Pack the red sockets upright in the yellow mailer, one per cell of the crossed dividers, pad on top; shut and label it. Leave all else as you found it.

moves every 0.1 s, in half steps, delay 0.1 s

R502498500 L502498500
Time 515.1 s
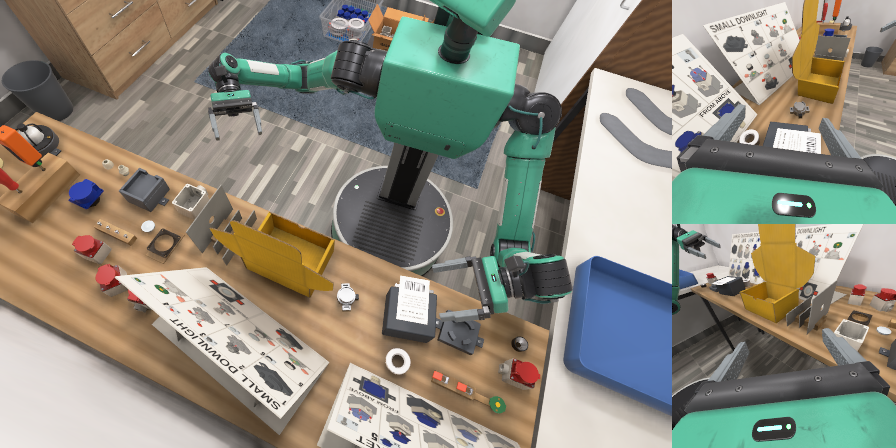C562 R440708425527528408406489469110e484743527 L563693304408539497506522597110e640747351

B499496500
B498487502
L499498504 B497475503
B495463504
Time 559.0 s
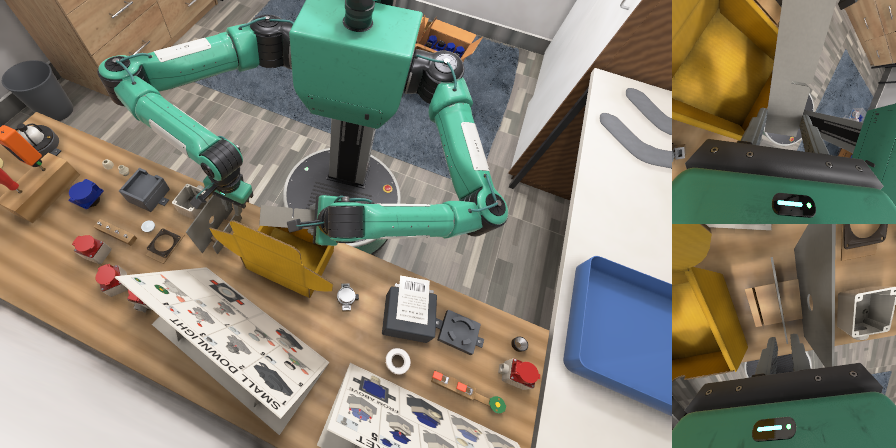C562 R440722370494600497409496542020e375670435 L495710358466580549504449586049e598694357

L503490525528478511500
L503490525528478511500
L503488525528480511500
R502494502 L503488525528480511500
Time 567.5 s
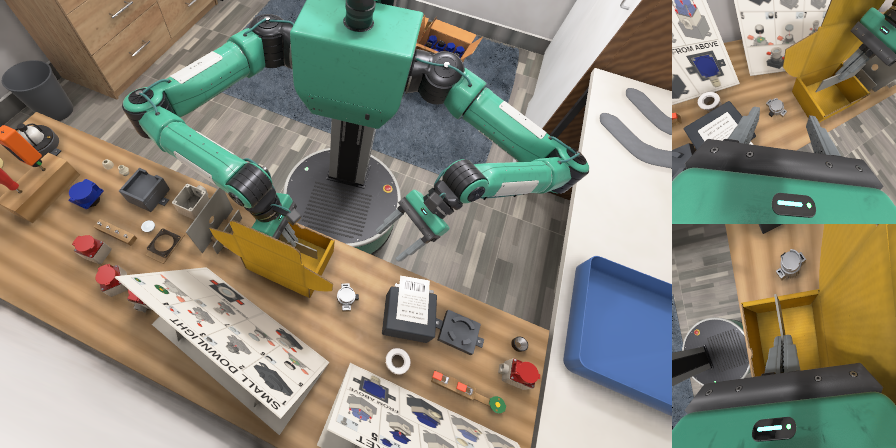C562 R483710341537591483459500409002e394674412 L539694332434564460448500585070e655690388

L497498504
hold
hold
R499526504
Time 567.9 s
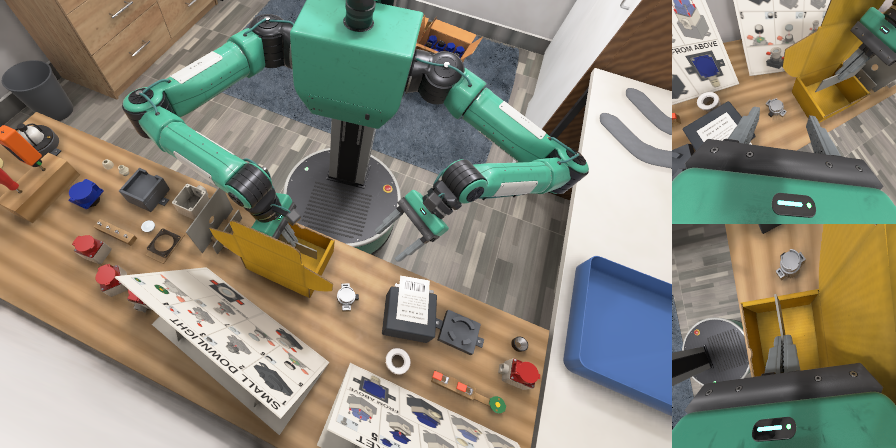C562 R483710341537591483459500409002e394674412 L538695332434564460448500585070e655690388

R499556504502502500500
R498570502
R498570502
R499562504
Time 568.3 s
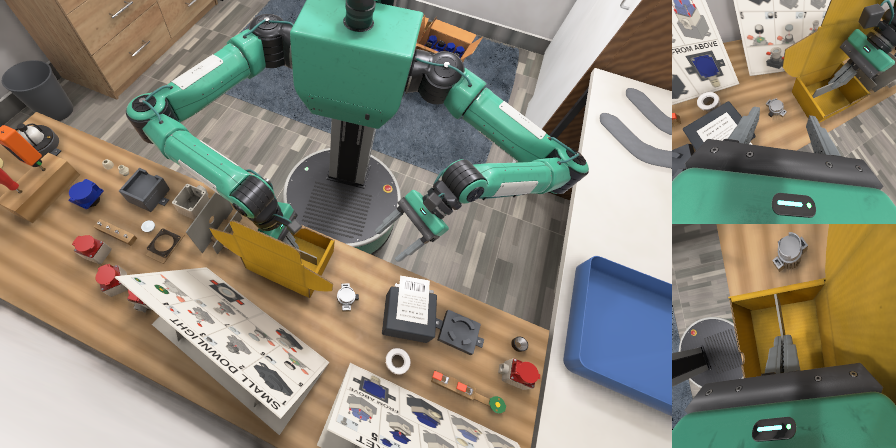C562 R483722341537591484458501409002e394679412 L538695332434564460448500585070e655690388

R499552504
R500538502
R500522502
R500508502
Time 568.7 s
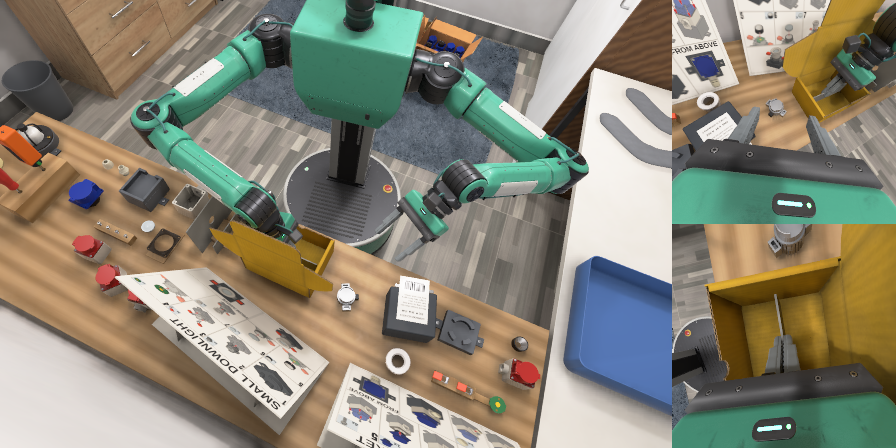C562 R483733341537591483458501409002e393685413 L538694332434564460448500585070e655690388

hold
hold
R498502502
R498506502498500500500
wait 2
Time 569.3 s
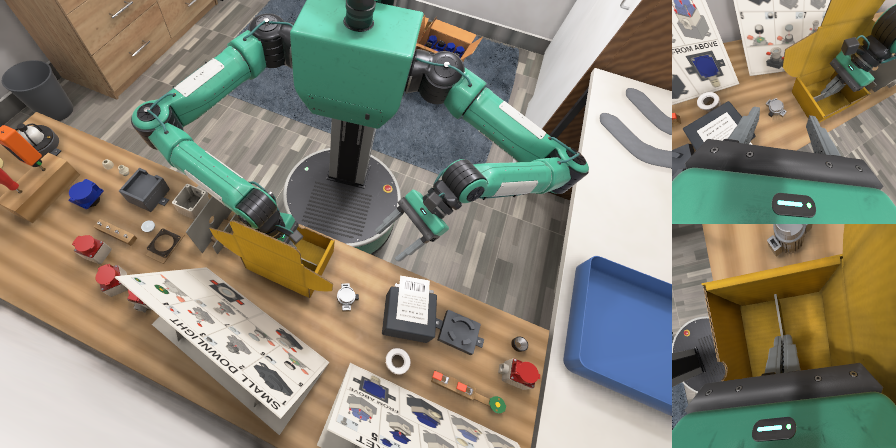C562 R483733341537591483458500409002e393686413 L539694332434564460448500585070e655690388

hold
R498504502
R498502502
hold
R498502502500500500518
hold
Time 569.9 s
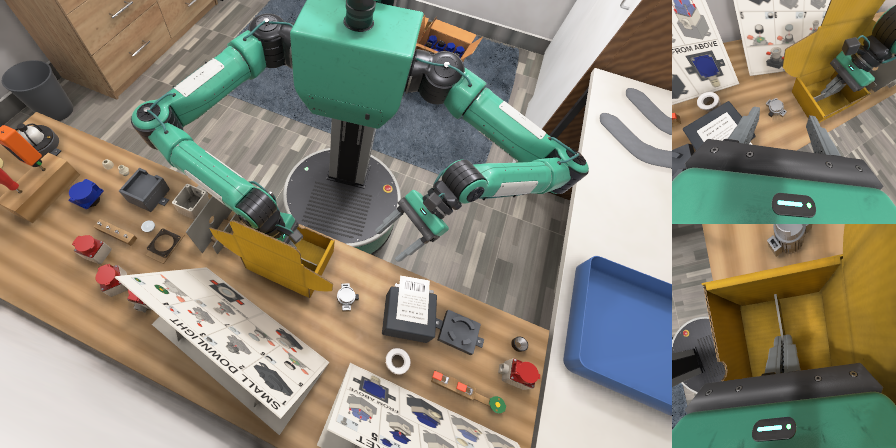C562 R483733341537591483458500409002e393686413 L538695332434564460448500585070e655690388

hold
R500496502
hold
hold
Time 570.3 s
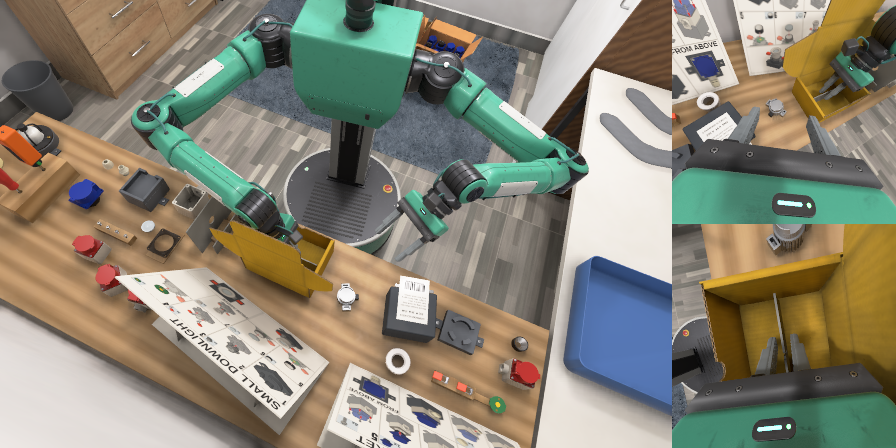C562 R482734341537591483458500409020e393686413 L538694332434564460448500585070e655690388

hold
R500476502 L535504478502490498500
R498454502 L570512454505482497500
R500436502 L586514445505480497500
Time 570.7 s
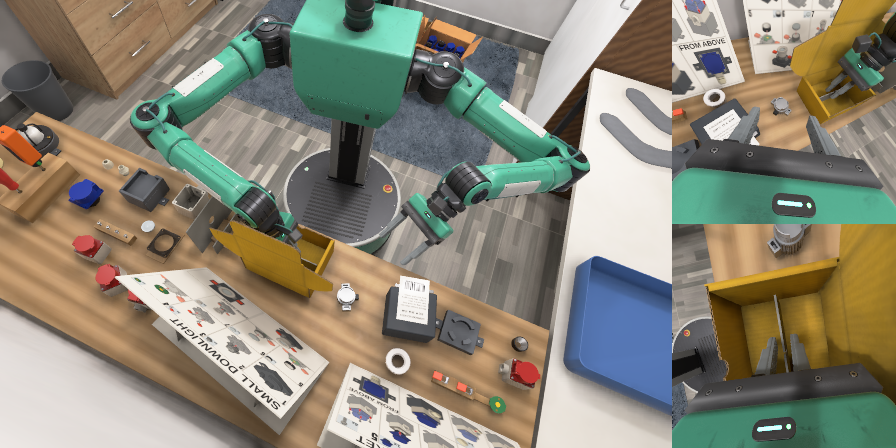C562 R482730341537591483458500409020e393685413 L544695328437565458444499583070e656690390

R499432504500502500500e501464496 L584514445503478496503e527488532
R490440512502512500500e493462505 L583514447503478496500e523486529
R479456526506522501500 L583514447503478496500e518488524
R471472533507528503500 L581512446503478496500
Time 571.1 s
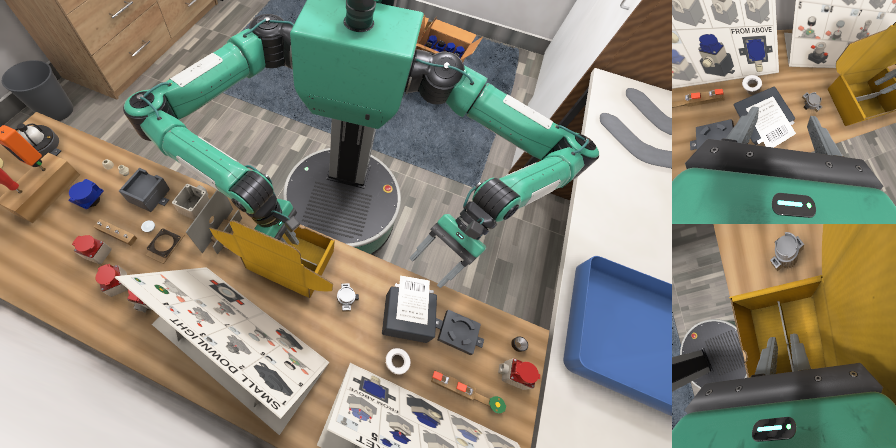C562 R481717343536592482452501412020e392678413 L563699316445568450432498573073e663687397

R469486537507532505500 L581512446505480497500
R467494536507534503500 L583514447505480497500
R467494536507534503500 L583514449503478496504
R467494536507532503500 L583512449503478496500
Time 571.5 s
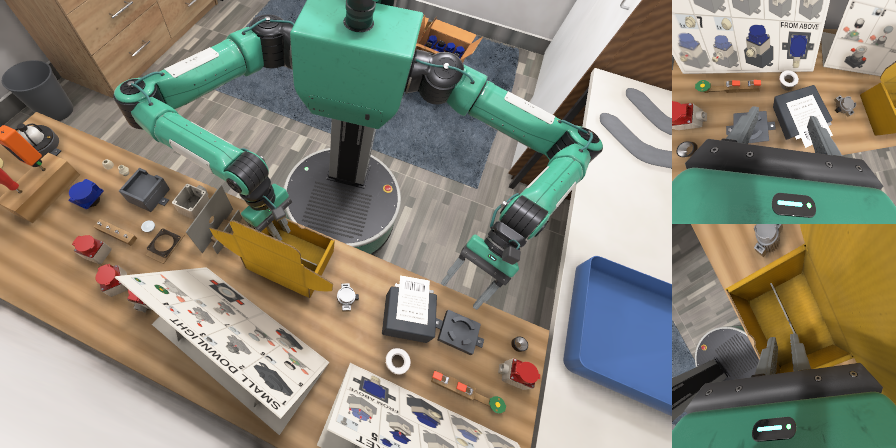C562 R474715350528594479432504426020e387673418 L581702304455570445421497561073e666686402

R467494534507532505500 L583512447503478496500
R467494534509534506500 L583514447503478494500
R467494534509534504500 L583514449505478495500
R465496532507534503500 L583512449505478497500
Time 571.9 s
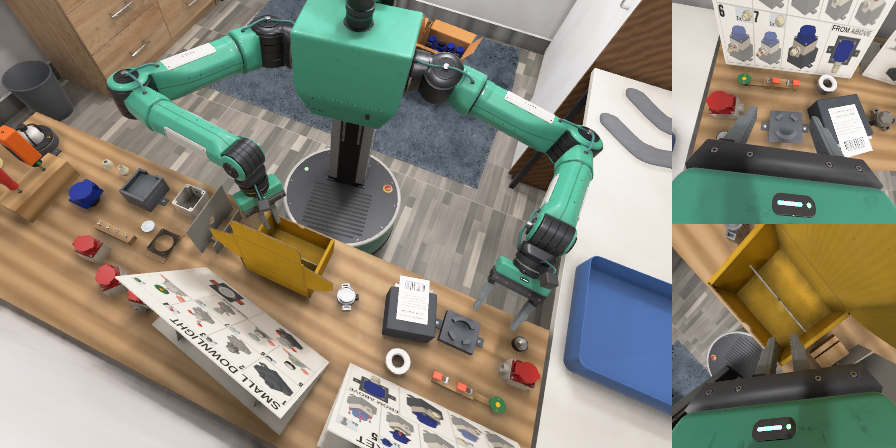C562 R467714357520596479416505446020e383670424 L600706292467573441412498547077e666686403

R464496530507534503500 L581510448503480496500
R466496530509534504500 L583512449503480496500
R466496528509534504500e488484518 L579516450503480496500
R467498526509532506500 L551534459501486496500
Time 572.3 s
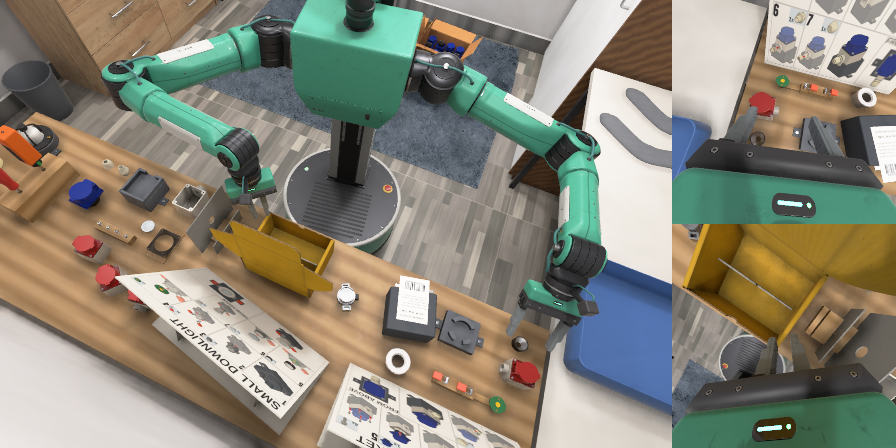C562 R460713363512597481405506470020e379669429 L619709281477576439406498533077e665687400

R465498524507532505500 L520550471500492498500
R465500522507534503500 L503536486500496498500
R466500520507534503500 L496510497
R466500520509534506500
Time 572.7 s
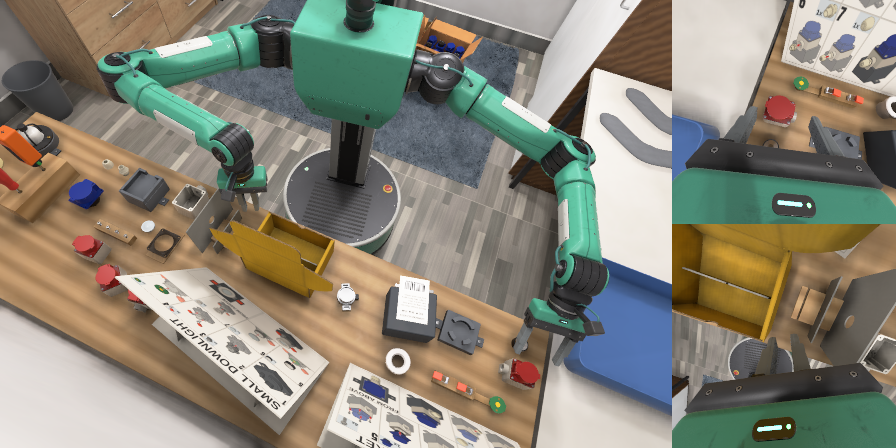C562 R452713368505599485400504496020e377666433 L624718275481577439404499528077e662689397

R466500516509534506500
R468502510507534503500
R466504508507534503500
R466506506507534503500
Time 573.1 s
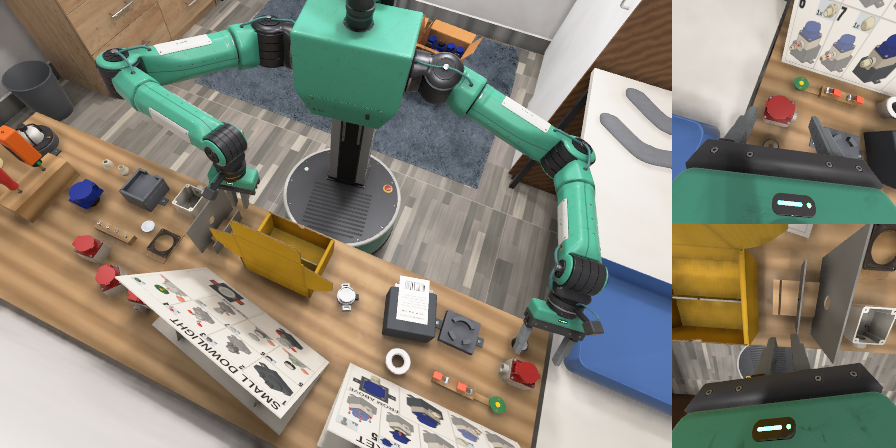C562 R445714370498600491402501522020e375665435 L624718275482577438404500528077e662690397

R469512504507530505500
R479534502506522503500 L500496502
R490552500504512501500e498516498
R494538501
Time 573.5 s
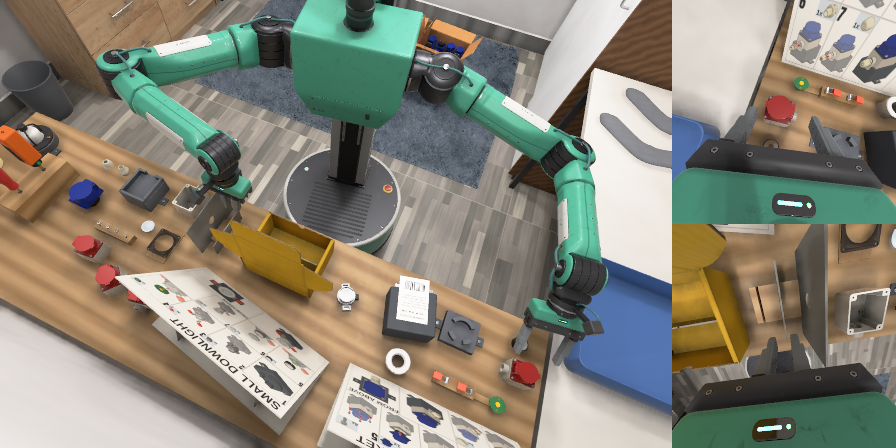C562 R440720371495600497409497541020e375667436 L624717275482577438404500528077e662689397

hold
hold
hold
hold
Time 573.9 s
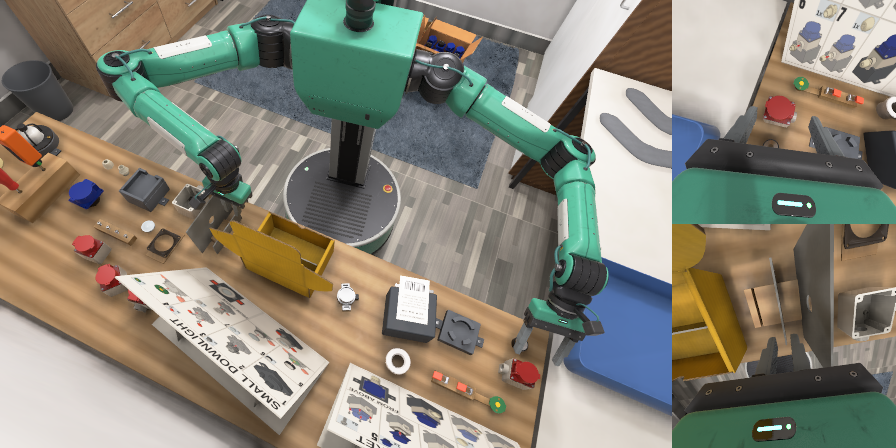C562 R440723370495600497409496542020e375668436 L624717275482577438404500528077e662689397

hold
R496520501500500502500
R494538501
R496536501
R496524501
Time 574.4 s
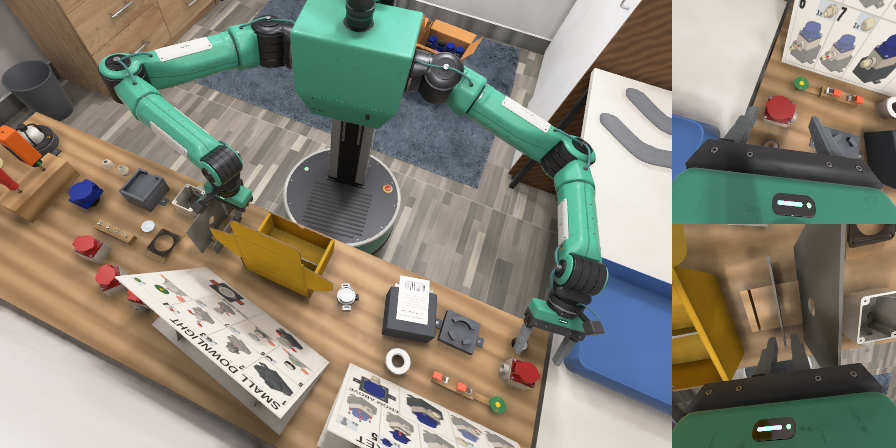C562 R439728370494600497409496542020e375670435 L624717275482577438404500528077e662689397

R498514502
hold
hold
R500498502500500500480
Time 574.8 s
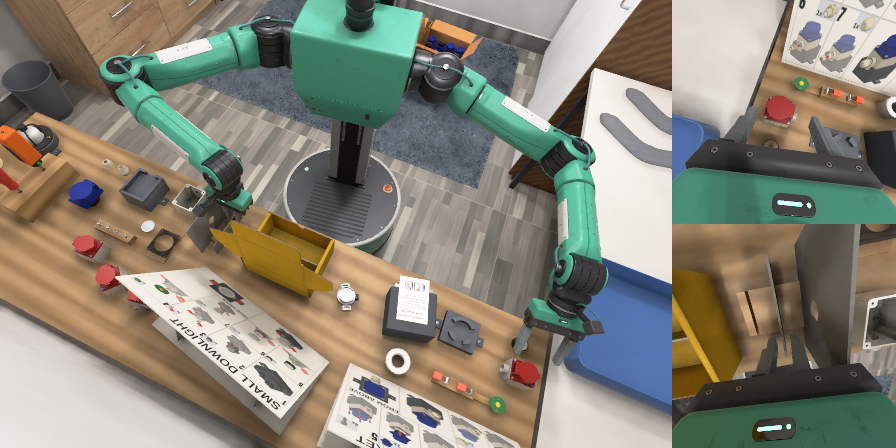C562 R439731370494600497409496542020e374672435 L624717275482577438404500528077e662689397

hold
hold
hold
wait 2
R497480504
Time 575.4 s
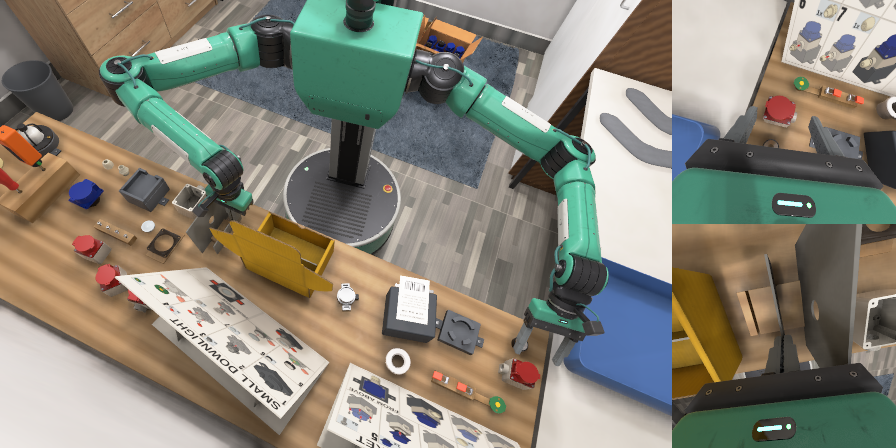C562 R439731370494600497409496542002e374672435 L624717275482577438404500528077e662689397

R499460504
R506448513
R516444525
R534440533
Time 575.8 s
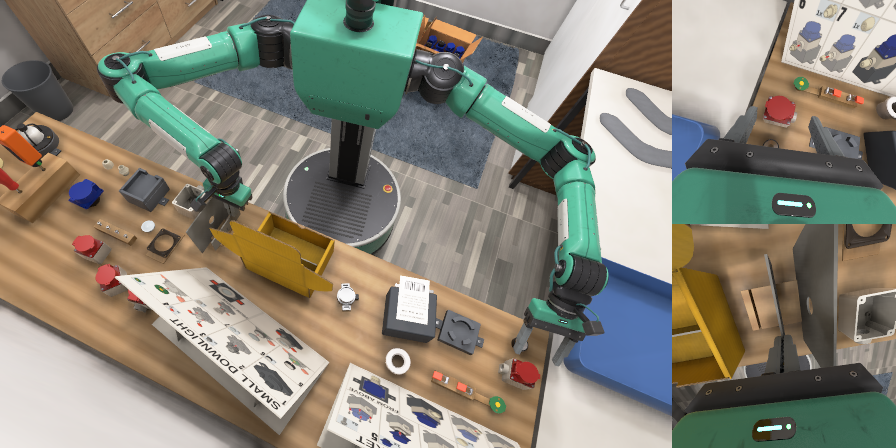C562 R439724371494600497409496542002e374669436 L624717275482577438404500528077e662689397

R555438533498500500500
R568438517498500498500e529464463
R574442498e540460451
R577452478500500498500
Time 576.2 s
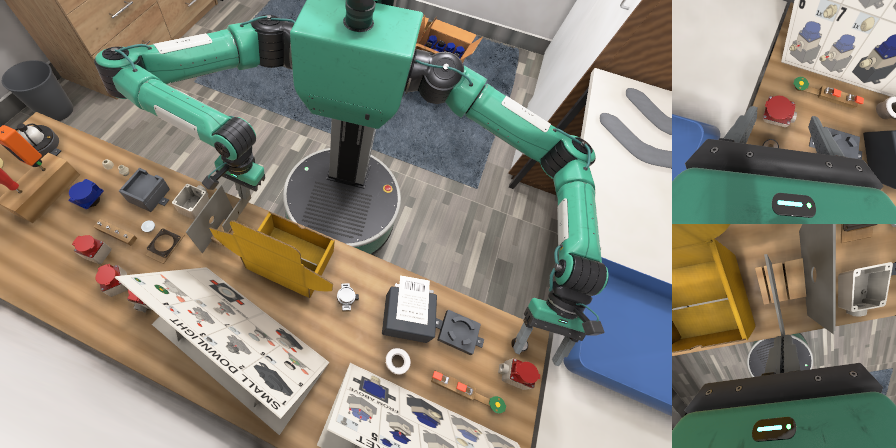C562 R450711377494600496409497542002e378662432 L624717275482577438404500528077e662689397

R577462462498500498500
R575476449
R574488443498500498500
R569500436499500496500
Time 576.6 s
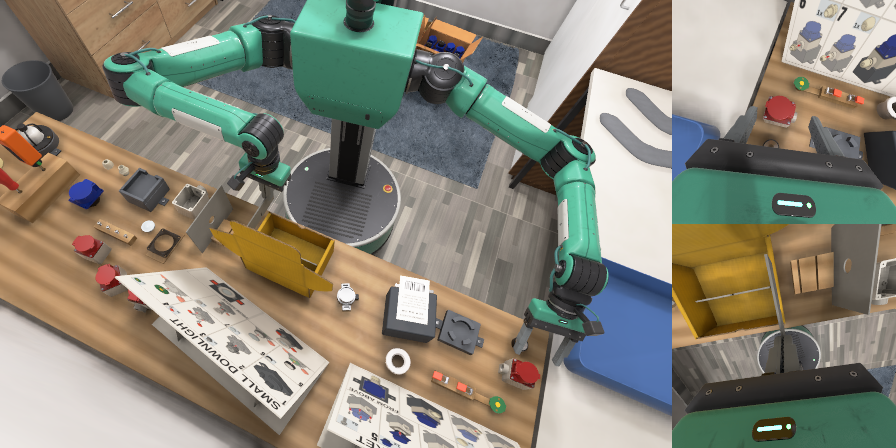C562 R467702369495600496409497542002e390656418 L624717275482577438404500528077e662689397

R561512434
R545528447
R527538464496500499500
R509528483
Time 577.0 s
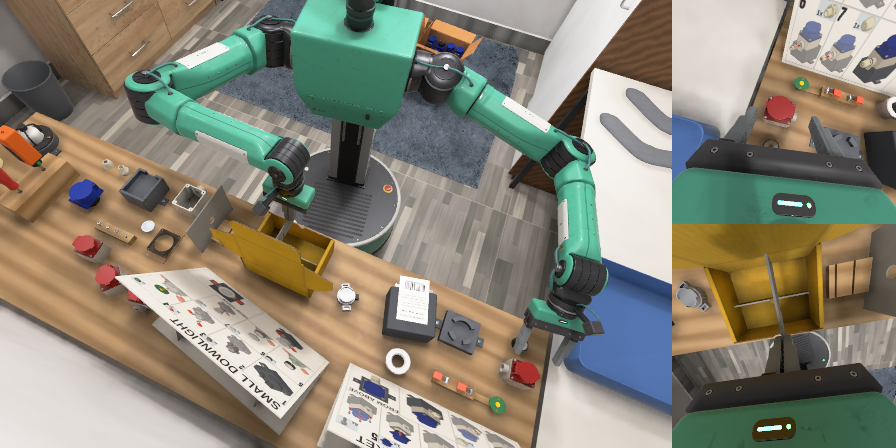C562 R481705355497600496409499542002e404657406 L624718275482577438404500528077e662689397

hold
hold
R499498504
hold
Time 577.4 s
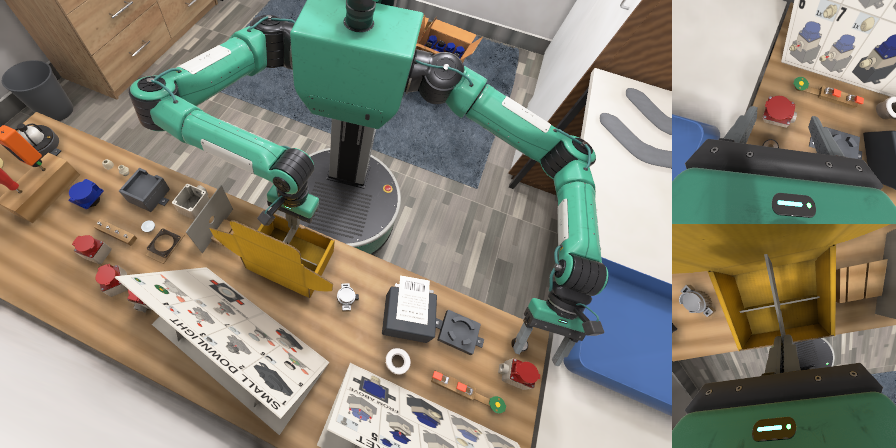C562 R483709353497600495409500542002e405659405 L623717275482577438404500528077e662689397

R504504503
R506512501500500498500
R504524501
R500530502
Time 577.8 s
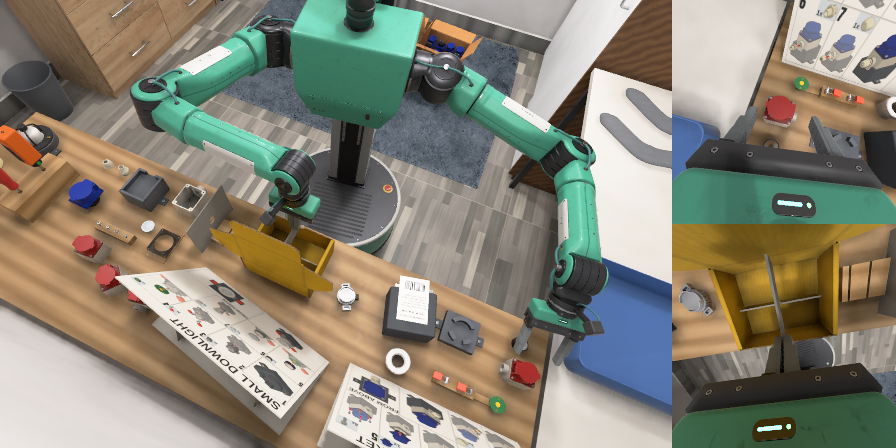C562 R484710353498600495409500542002e406660404 L624717275482577438404500528077e662689397

R497534504
R497530504
R500518502
hold
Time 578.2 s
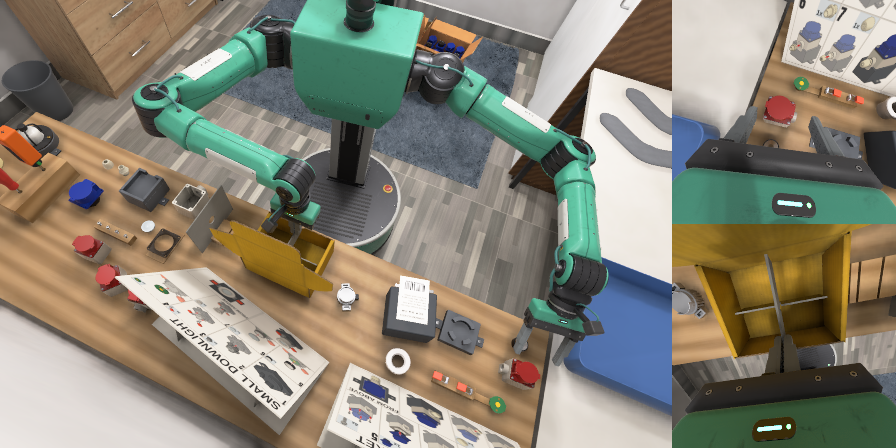C562 R484717353498600495409500542002e405664404 L624717275482577438404500528077e662689397

hold
hold
R498510502
R498524502
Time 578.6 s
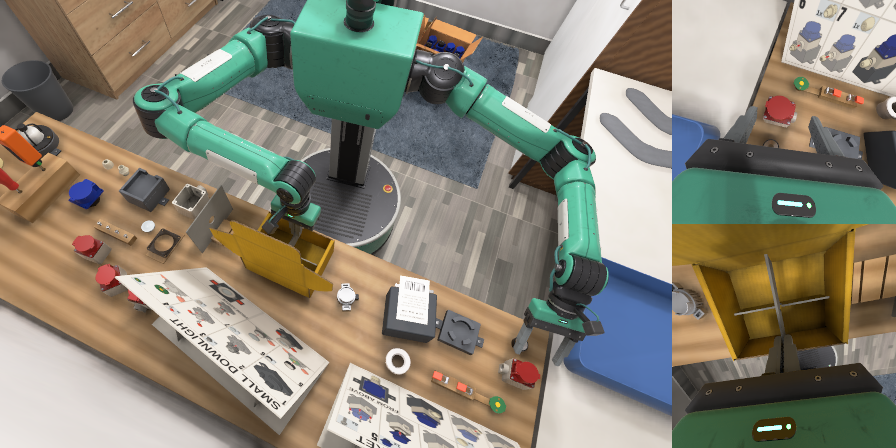C562 R484718353498600495409500542002e405664404 L624717275482577438404500528077e662689397

R498530502500498500500
R500528502
R499522504
R499518504
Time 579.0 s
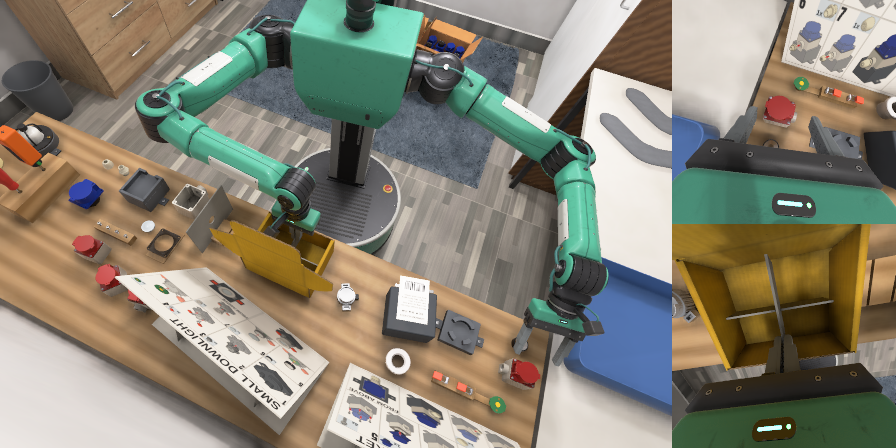C562 R484725352498600495409500541002e405668403 L624717275482577438404500528077e662689397

R498516502
R498516502e505500497
R496518501e505502497
R498514502e502508498
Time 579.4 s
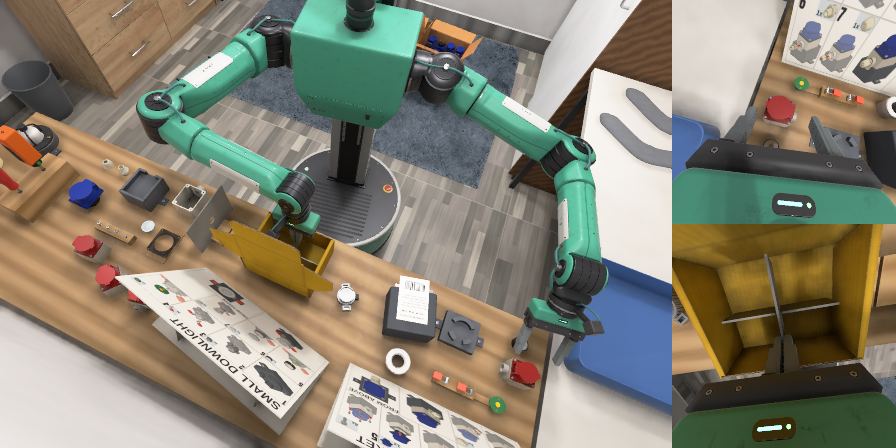C562 R484729352498600495409500541002e405669403 L624717275482577438404500528077e662689397

R498516502e502514498 Le497496495
R498516502
R498510502
R497506504500500500514
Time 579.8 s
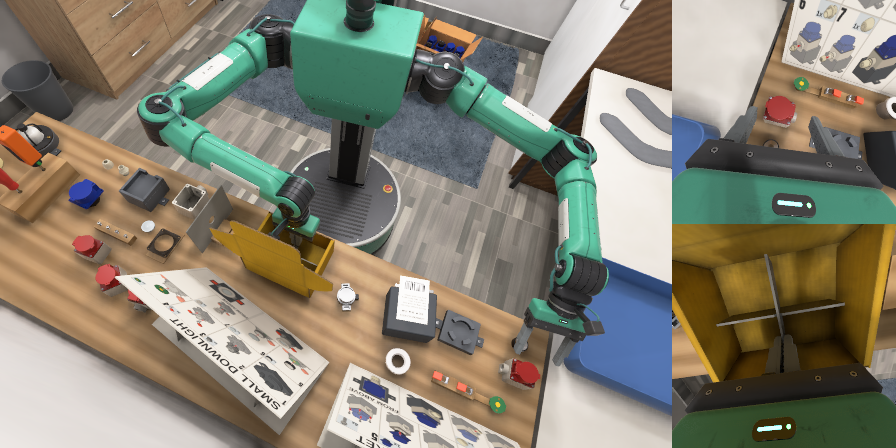C562 R483732352498600495409500541002e405670403 L624717275482577438404500528077e662688397

hold
hold
hold
hold
hold
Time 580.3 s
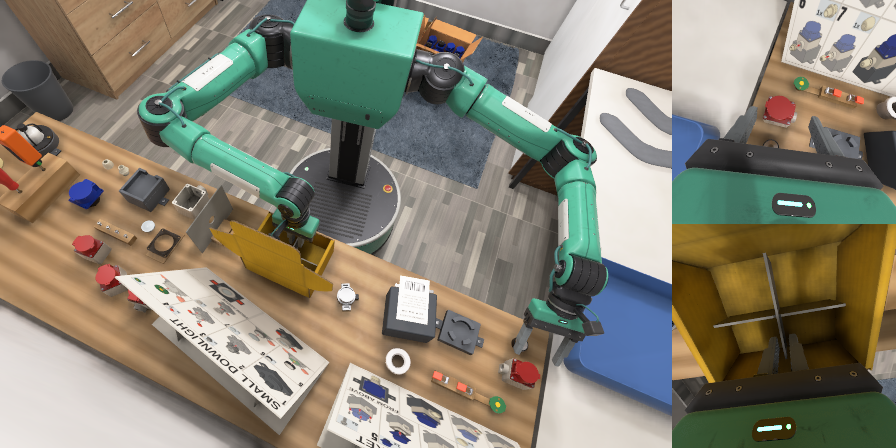C562 R483733352498600495409500541016e405671403 L624717275482577438404500528077e662689397

hold
R500470502
R499440504
R491418513498500502500
R477412524496502501500
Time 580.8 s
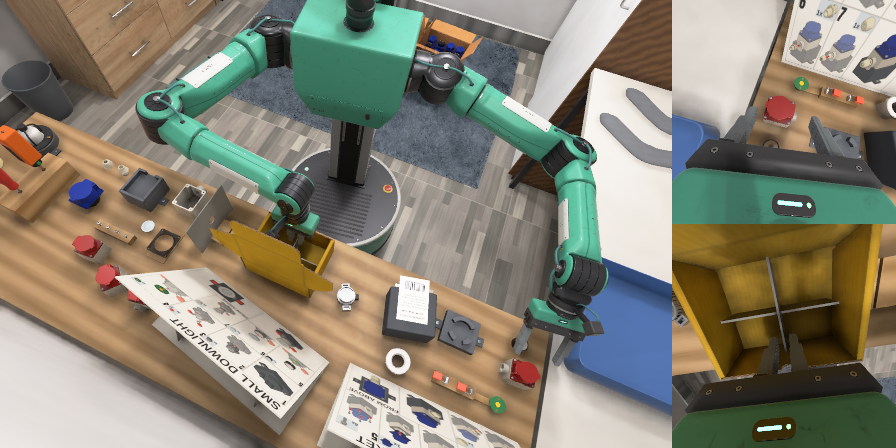C562 R483727352498600495409500541016e405668404 L624717275482577438404500528077e662689397

R447426535493502503500
R419448540491502506505
R405460537489502506500
R399462530486502508511
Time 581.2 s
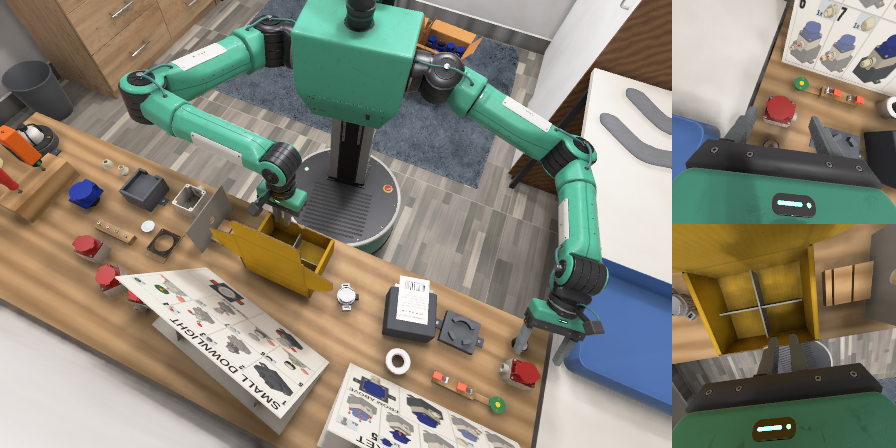C562 R473711359495599490409500542021e395660412 L624717275482577438404500528077e662689397

R395464517486502508500
R395468507486502508512e446490571
R393476496486502508500e452494568
R392480490486502510512
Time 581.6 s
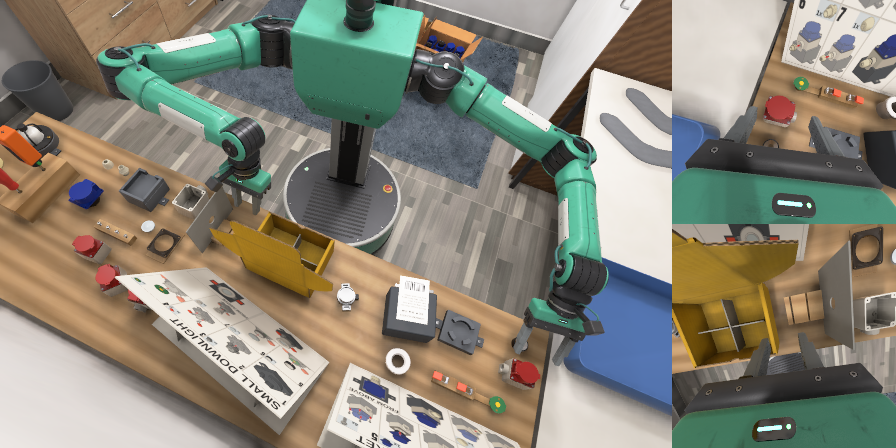C562 R450704362490597479410500543044e381657429 L624717275482577438404500528077e662689397

R392484481486502510500
R393488474484502507511
R392494469484502507500
R395500466484502509510
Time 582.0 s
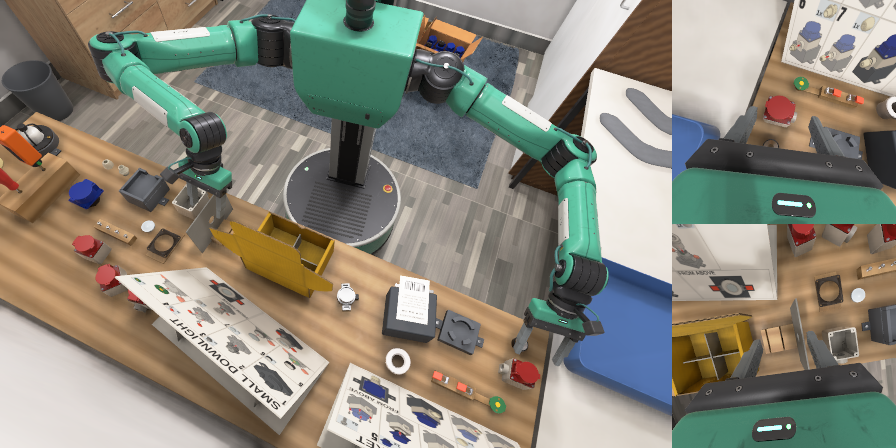C562 R427700358484594468411500545068e372659442 L624717275482577438404500528077e662688397

R397504462484502509500
R398506458484502507500e486512530
R398510456484502507500
R401514455484502509500
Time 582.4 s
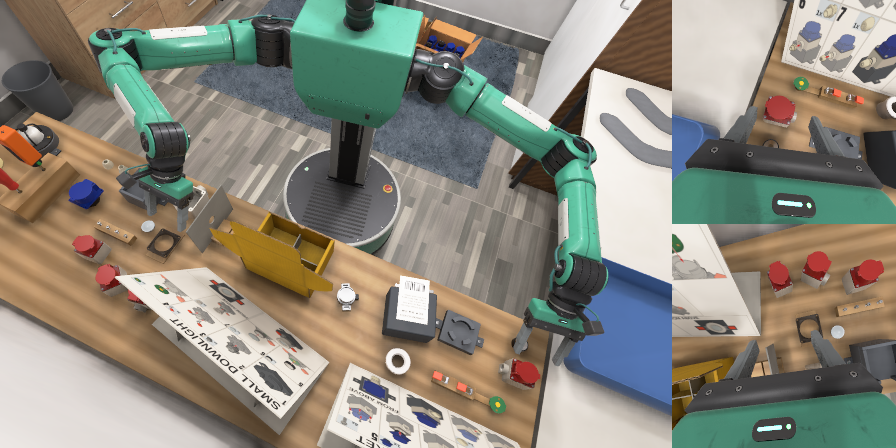C562 R404701349478588458411500546078e368663451 L624717275482577438404500528077e662689397

R403520453484502509500
R405522451484502507500
R407526452486502508500
R411530453486502508500
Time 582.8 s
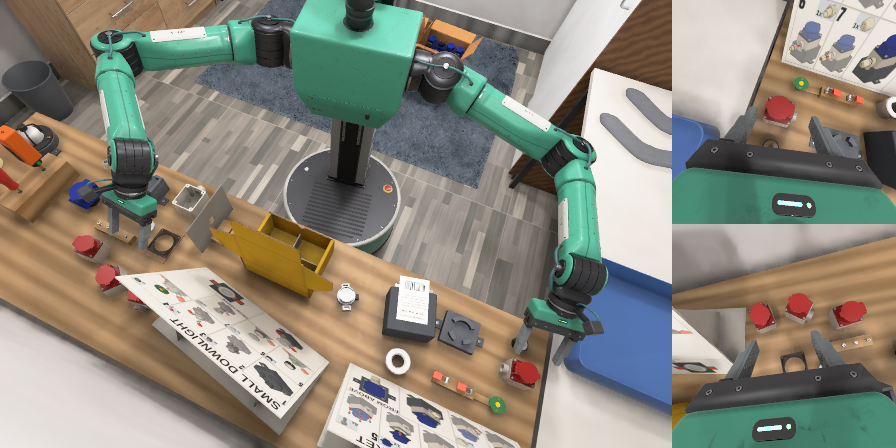C562 R382705338473582449412500547078e366667453 L623717275482577438404500528077e662689397

R436546459489500504500e506516481
R463558469493500503500
R485538483
R499512496
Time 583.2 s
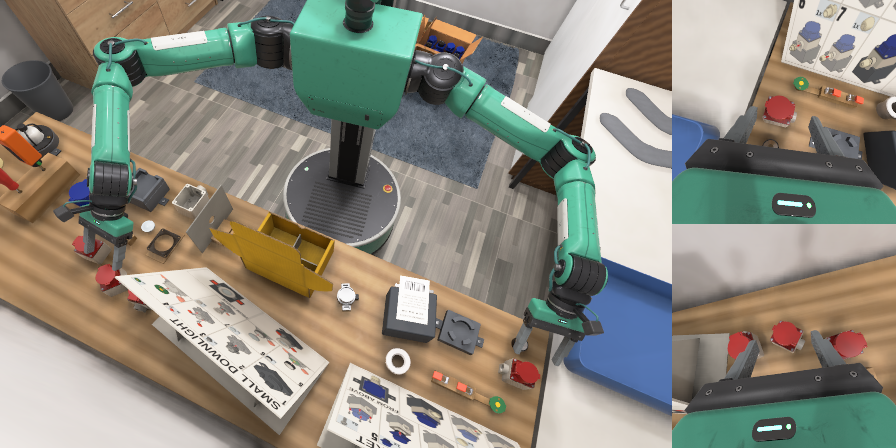C562 R367715329469577444412500548078e367671451 L623717275482577438404500528077e662689397

hold
hold
hold
hold
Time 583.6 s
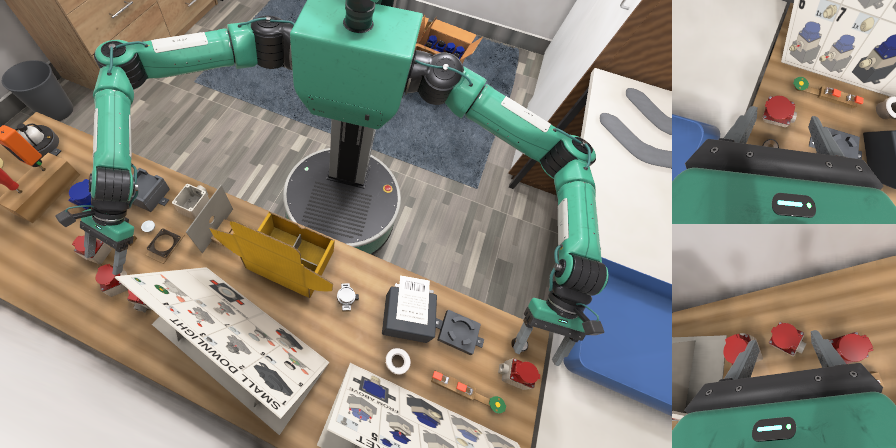C562 R367717328469577444412500548078e367672450 L624717275482577438404500528077e662689397

hold
R502500500
hold
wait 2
R492524499498498500497
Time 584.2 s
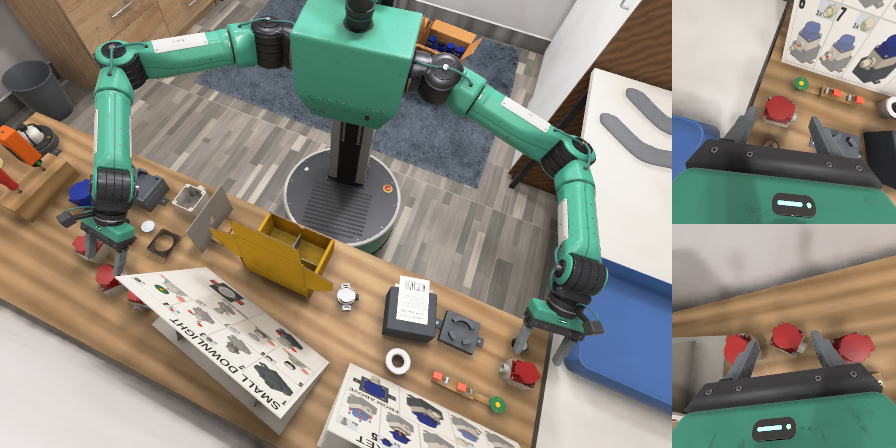C562 R367717327469577444412500548078e367672450 L623717275482577438404500528077e662689397

R485548493
R482552488
R487538483
R494520489
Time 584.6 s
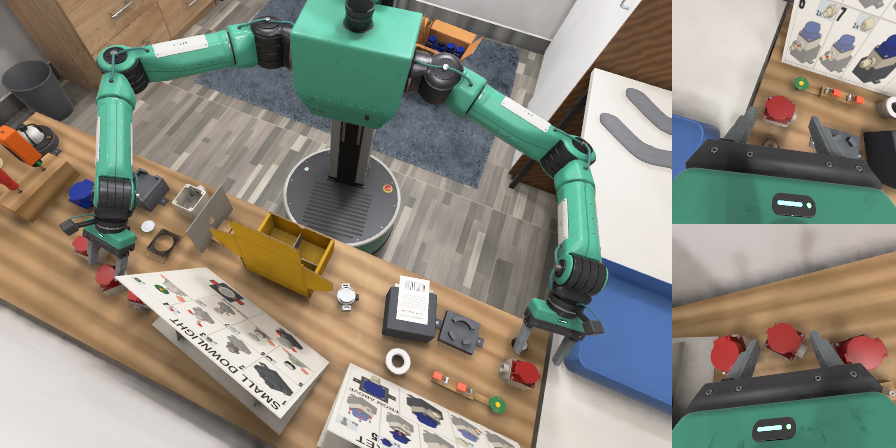C562 R365725326469576443412500548075e368675449 L623717275482577438404500528077e662689397

hold
hold
R499496504500500500460
R500498502500500500460
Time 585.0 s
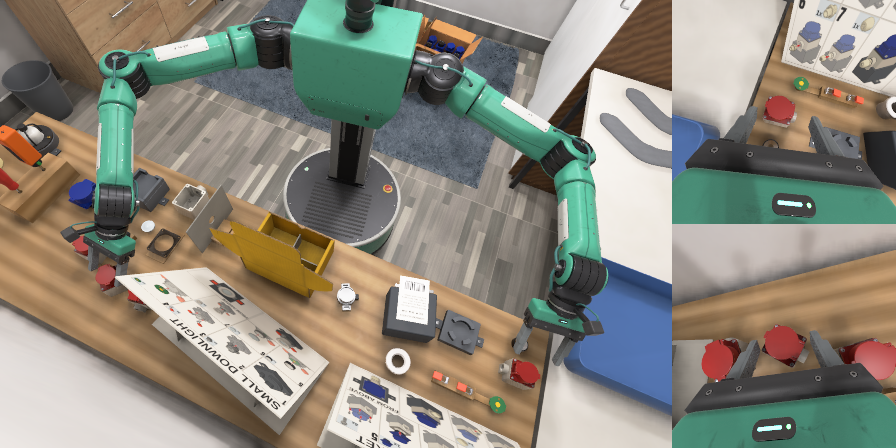C562 R364728324469576443412500548075e368677447 L623717275482577438404500528077e662689397

R500498502500500500460
R502498502500500500490
R502498502500500500490
R500498502500500500490
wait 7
R499496504
hold
hold
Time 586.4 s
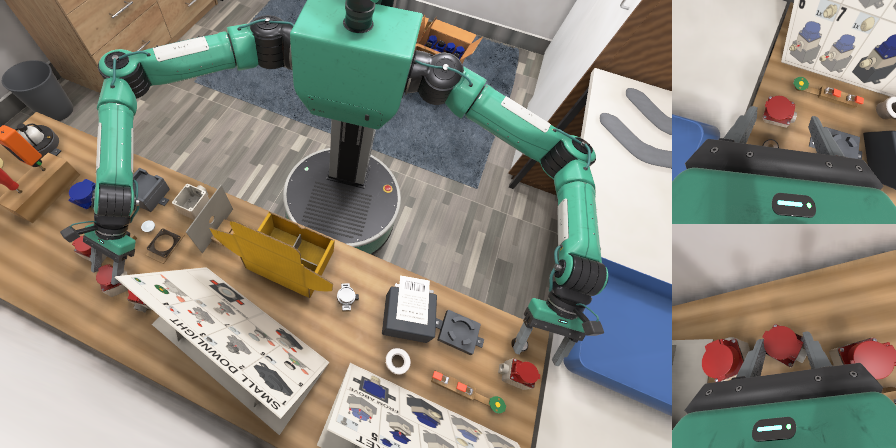C562 R364728324469576443412500548055e368676447 L623717275482577438404500528077e662689397

R500498502
R500492502
R500464502
R500430502
R502406502e502462498
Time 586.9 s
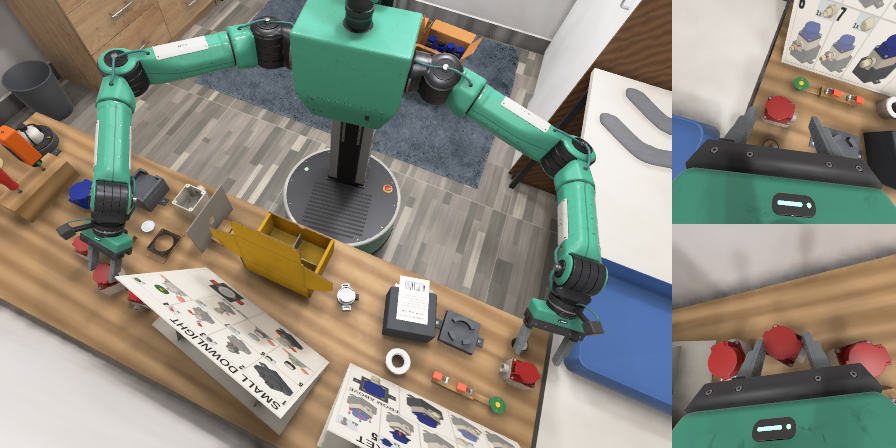C562 R364723324469576443412500548055e368675448 L623717275482577438404500528077e662689397

R507396507
R528406524500494500500
R549426542500488500500
R565442555500484500500
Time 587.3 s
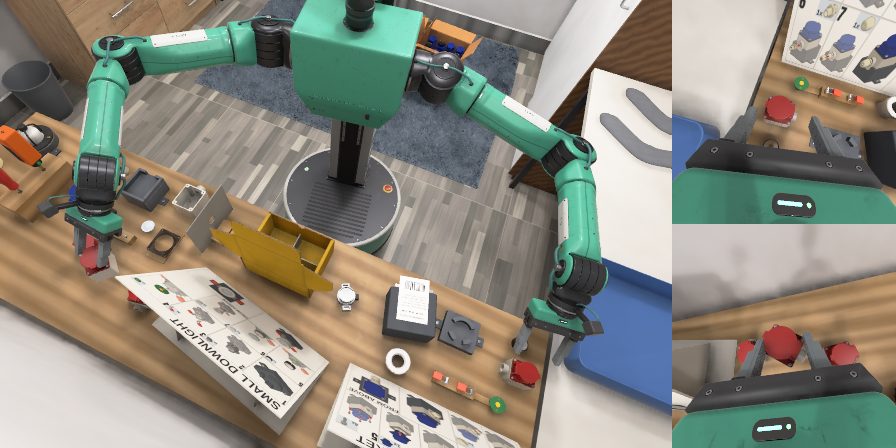C562 R368703328471576442411500545055e368668450 L624718275482577438404500528077e662689397

R574452563500484500500
R579458566500484498500
R583462565500482498500 L500498502
R586468563500482498500e494486531
